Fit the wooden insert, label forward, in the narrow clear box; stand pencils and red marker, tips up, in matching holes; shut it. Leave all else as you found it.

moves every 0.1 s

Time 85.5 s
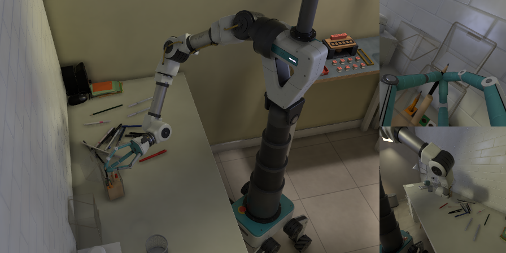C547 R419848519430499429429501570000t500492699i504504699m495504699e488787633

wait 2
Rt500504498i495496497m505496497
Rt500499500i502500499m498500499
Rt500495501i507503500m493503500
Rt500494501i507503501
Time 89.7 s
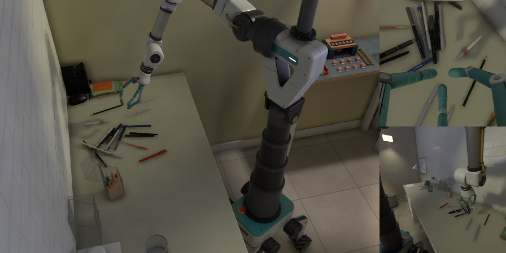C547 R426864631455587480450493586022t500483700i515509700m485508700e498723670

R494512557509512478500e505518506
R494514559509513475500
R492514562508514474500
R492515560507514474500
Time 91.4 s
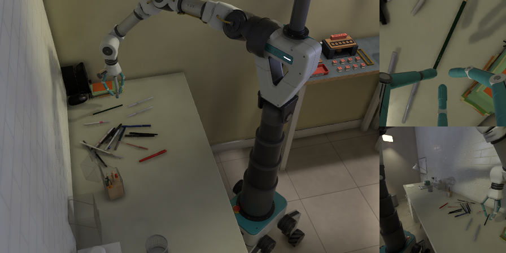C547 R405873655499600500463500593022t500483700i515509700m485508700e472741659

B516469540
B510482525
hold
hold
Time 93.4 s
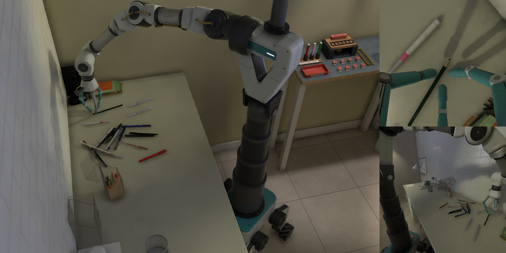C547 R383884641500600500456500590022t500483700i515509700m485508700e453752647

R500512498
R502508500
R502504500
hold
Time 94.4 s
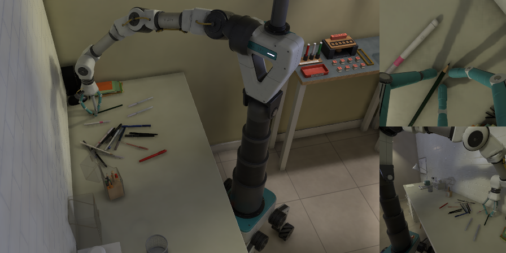C547 R382888641500600500455500589022t500483699i515509700m485509699e453757644

hold
Rt500505500i496497500m504498500
Rt500505500i496498500m504498500
Rt500505500i496498500m504498500
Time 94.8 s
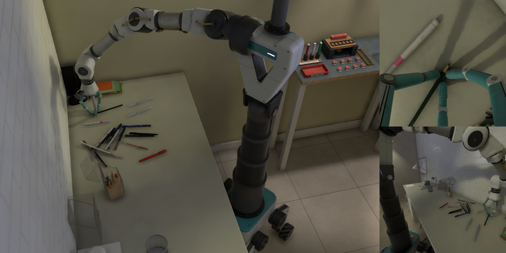C547 R382888640500600500455500589011t500489699i511506699m489506699e453757644

Rt500501500i496498500m504498500
Rt500499500i496497500m504497500
Ri496497500m504497500
R502500499i496497500m504497500
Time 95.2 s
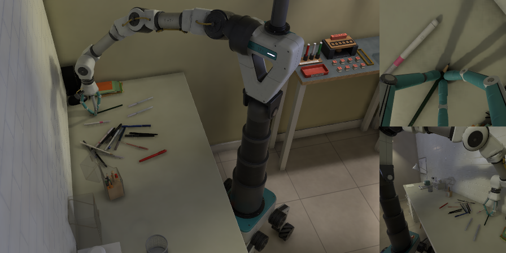C547 R382888641500600500455500589006t500489700i507505700m493505700e453757644

Ri495497500m504497500
Rt500504498i496497498m503497498
Rt500508497i492495496m508495496
Rt500508497i492495496
hold
R503499499m508495497
R503498499
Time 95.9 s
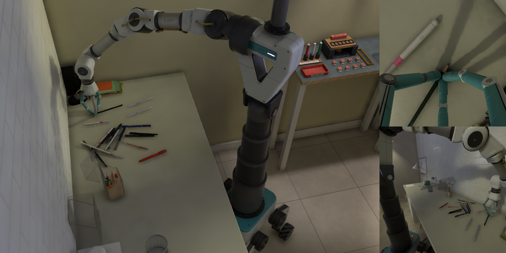C547 R382888641500600500455500589002t500490699i505503699m495503699e453757644

R503494499
R503489499
R502482499
R502474499
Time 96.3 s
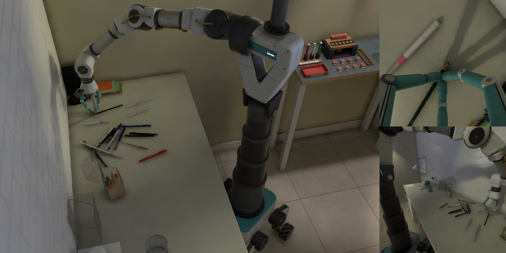C547 R382885640500600500455500589000t500493698i505502699m496502699e453754645

R502467500t500504499
R502464500t500498502i499500501m501500501
R502469500t500501502i497499501m502499501
R502481500t500502501i497499500
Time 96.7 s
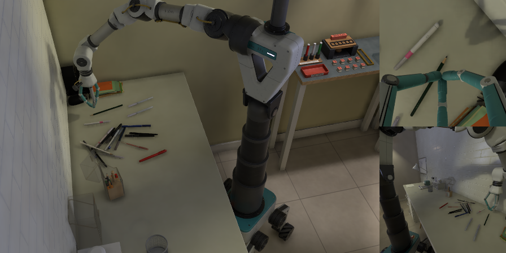C547 R382874641500600500455500589000t500492700i505502701m495502701e454745650

Rt500505500m503499499
Rt500504499i494497498m506497498
Rt500505498i491496497m509496497
R502500500t500502498i494497497m506497497
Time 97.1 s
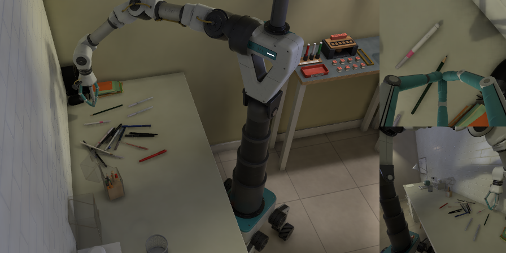C547 R382873640500600500455500589000t500493700i505502701m495502701e454744651

R503503500t500496499i502501498m498501498
R503507500t500491500i509505499m491505499
R503511500t500491501i510506500m490506500
R504514500t500494500
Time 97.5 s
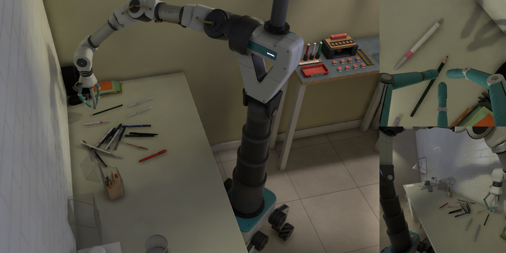C547 R383877641500600500455500589018t500484700i513507700m487507700e454746650

R504516500
R504516500t500499500
R503516500
R503515499
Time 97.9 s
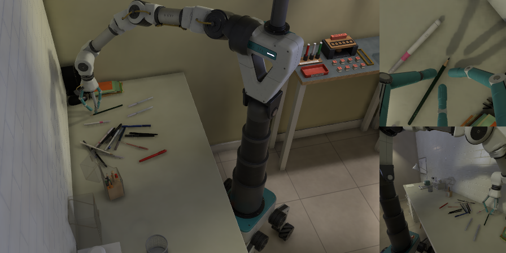C547 R383883641500600500455500589022t500483700i515508700m485508700e453751648

R503514500
R503512500
R502509500
R502507499
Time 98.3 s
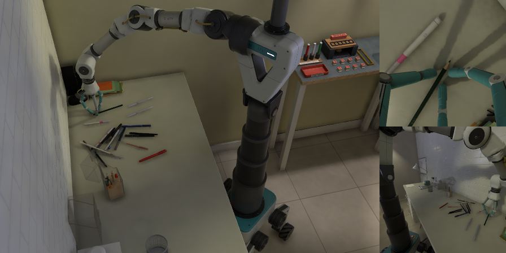C547 R383888641500600500455500589022t500483700i515508700m485508700e453755646

R502504499
R502502500i500501500m500501500
hold
hold
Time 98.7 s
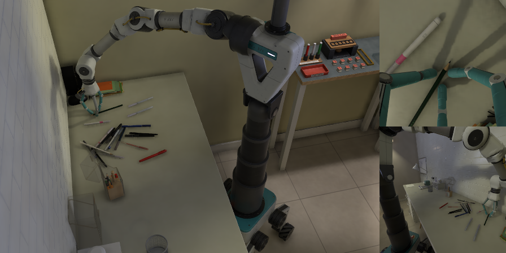C547 R383888641500600500455500589021t500483700i515508699m485508699e453756645

Rt500501500i499501500m501501500
Rt500505500i496498500m505499500
hold
Rt500505500i496498500m504498500
R502501499500499500500t500505500i496498500m504498500
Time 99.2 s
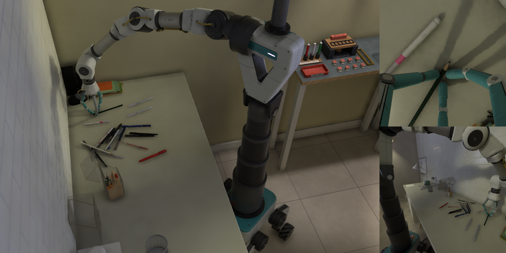C547 R383888641500600500455500589013t500487699i511506699m489507699e453757645

Rt500505500i496498500m503498500
Rt500505500i496498500m503498500
Rt500499500i496497500m504497500
Ri496497500
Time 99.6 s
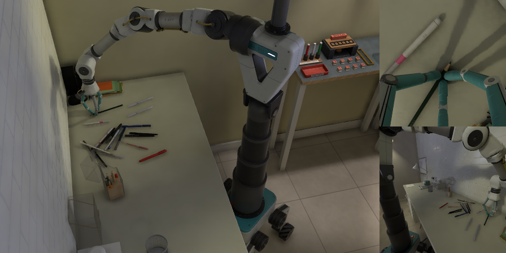C547 R383888641500600500455500589006t500489700i507505700m493505699e453757645

Ri496497500m504497500
Ri496497500m504497500
Rt500503499i498498499m502498499
Rt500507498i493496497m507496497
Rt500508497i492495496m508495496
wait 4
R503499499
R503495499
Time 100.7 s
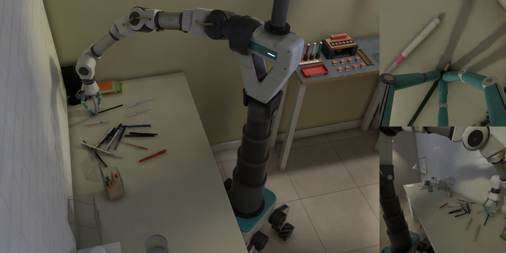C547 R383888641500600500455500589002t500490699i505503699m495503699e453757645

R503490499
R503481499
R502472500
R502466500
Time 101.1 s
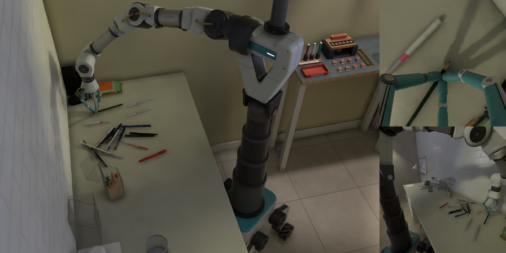C547 R383883641500600500454500589001t500491698i505503699m495503699e453752647

R502463499
R502468499
R502475499
R502485499
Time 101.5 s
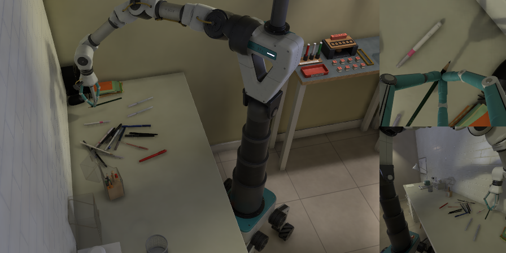C547 R383873641500600500454500589001t500491698i505503699m495503699e454743651

R502492500
hold
hold
hold
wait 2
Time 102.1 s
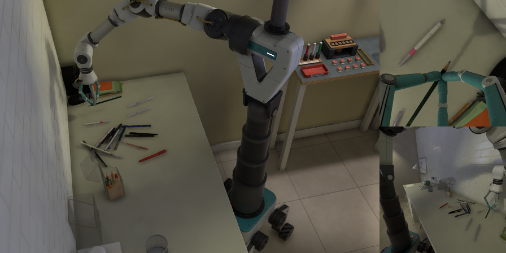C547 R383871641500600500454500589001t500491698i505503699m495503699e455742652

R503497499
hold
hold
R502498500
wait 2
R505495494499498502500
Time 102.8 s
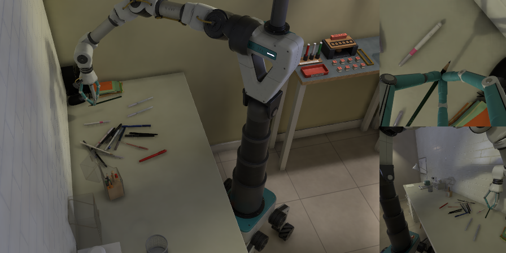C547 R384871641500600500454500589001t500491698i505503699m495503699e455742652

R509490486498495505500
R517483474496491509500
R524477462494487513500
R529472454492485516500
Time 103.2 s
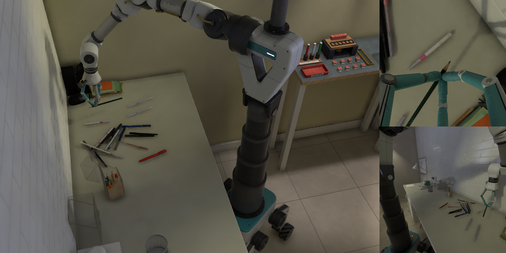C547 R387867633491600496446499584001t500491698i505503699m495503699e458733657

R531469449490483517500
R532468447489483518500e518469517
R533469447488484518500
R533469446486485518500
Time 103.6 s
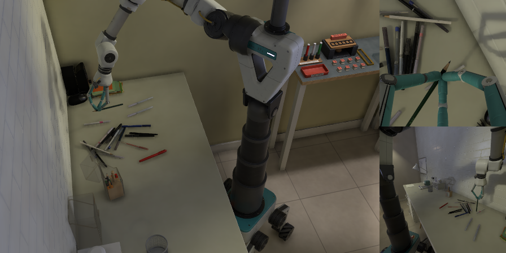C547 R395857614472594481431494572001t500491698i505503699m495503699e464720663

R533469445485486518500
R533469445484488517500
R533469445483489517500e523510523
R532470444482491517500e520518521
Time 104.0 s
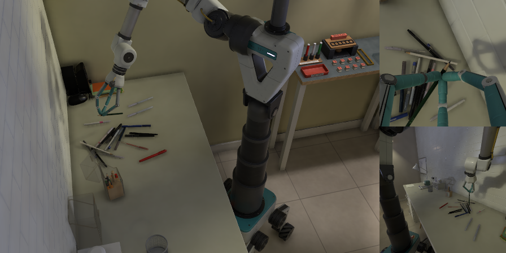C547 R404846596458581460422491562001t500491698i505503699m495503699e470715667

R532470443481492517500e513520514
R532471442481493516500e503518505
R531471442481494516500e495516499
R531472444480496515500
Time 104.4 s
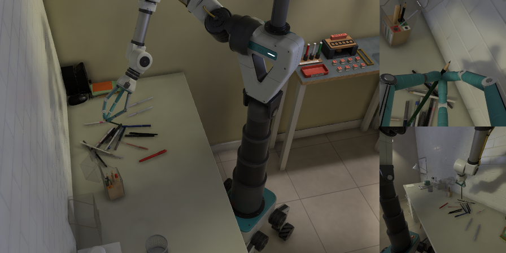C547 R413835576448561440419488558001t500491698i505503699m495503699e472720671

R531473445479498515500
R530473446479500514500
R529473446479502513500
R528473446479504512500
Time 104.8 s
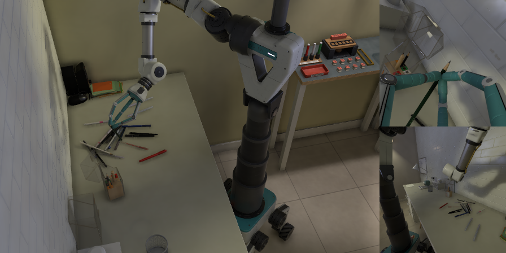C547 R423824556440535428421489560001t500491698i505503699m495503699e465729664

R528473446479505511500
R526475448480506509500
R520477451482507508500
R506484458486507506500
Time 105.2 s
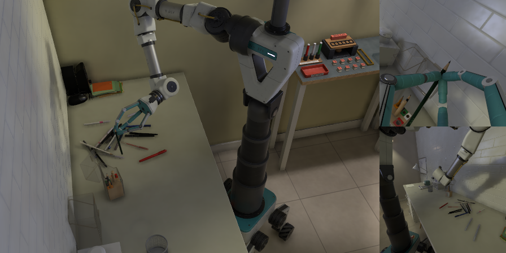C547 R430814537433510427426495567001t500491698i505503699m495503699e454745650

R492490466491505504500e485523468
R477497474
R469502479498501501500
R469508484
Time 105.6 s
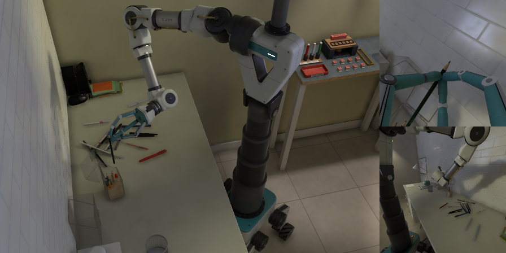C547 R424812527429502429429498570001t500491698i505503699m495503699e449752640

R474513487
R484519492
R492525496
R499530499
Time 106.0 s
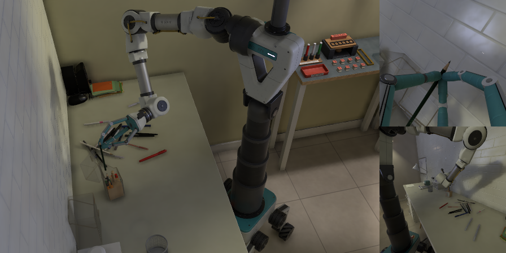C547 R417818524430502429429498570001t500491698i505503699m495503699e448755636

R501530500
R502524500
R503517500
R502508501
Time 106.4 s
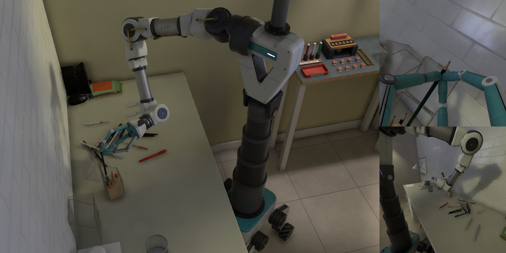C547 R417827524430502429429498570001t500491698i505503699m495503699e447760632

hold
hold
hold
R502503500
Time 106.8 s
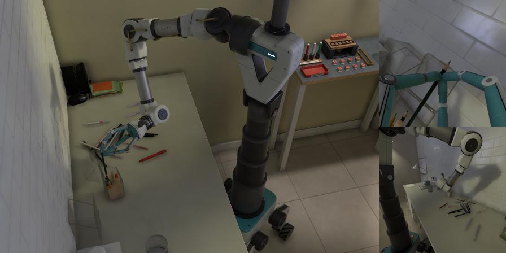C547 R417828524429502429429498571001t500491698i505503699m495503699e447761631

R502507500
R502511500
R502512500e499505492
R502510500
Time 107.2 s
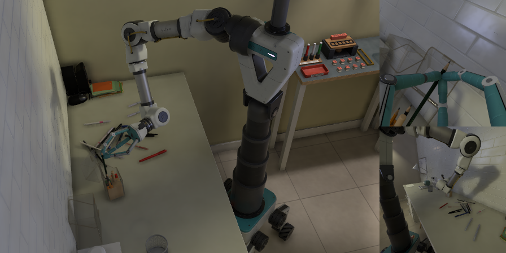C547 R417832524429502429429498570001t500491698i505503699m495503699e447763630

R502507499
hold
hold
hold
hold
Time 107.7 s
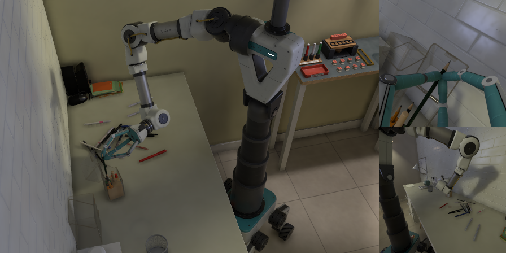C547 R417834524429502429429498571001t500491698i505503699m495503699e447764628

hold
R501500500
R501501499
R501502499
R500502499
R500502499
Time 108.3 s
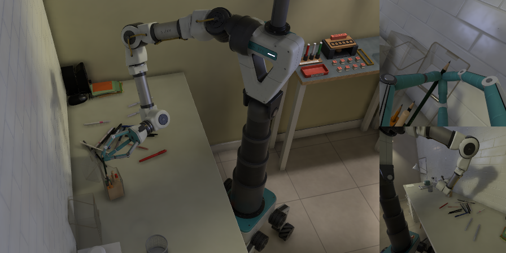C547 R417835523429502429429498571001t500491698i505503699m495503699e447764627

hold
R501501500
R501502500
R501503500
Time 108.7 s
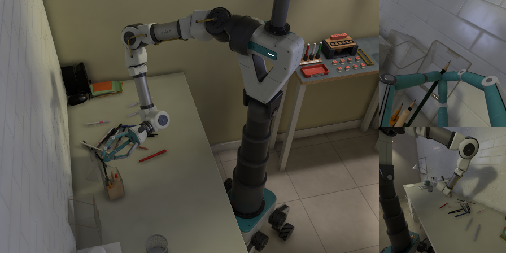C547 R416836523429502429429498571001t500491698i505503699m495503699e447765627

R502504500
R502504500
R502505501
R502505500
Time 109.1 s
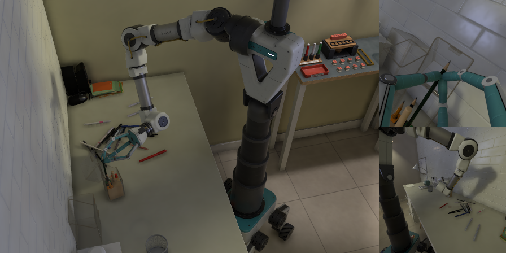C547 R416838523429502429429498571001t500491698i505503699m495503699e447766626

R502506500
R502506500
R501506500
R501506500
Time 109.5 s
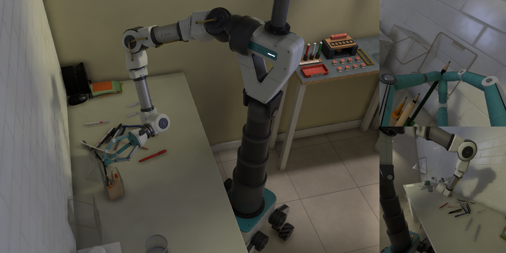C547 R417840523429502429429498571001t500491698i505503699m495503699e448768625

R501505500
R501505500
R502505500
R502504500
